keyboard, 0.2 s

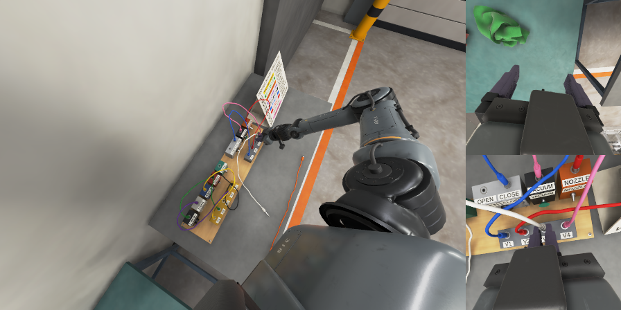R 162 865 454, -50 82 27, 48 0 88, 12. L -447 753 -495, 0 100 0, 71 0 71, 94. Base. Head -45 68. Camera 975, 0 93 37, 100 0 0

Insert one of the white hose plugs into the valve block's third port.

R> f7 x12
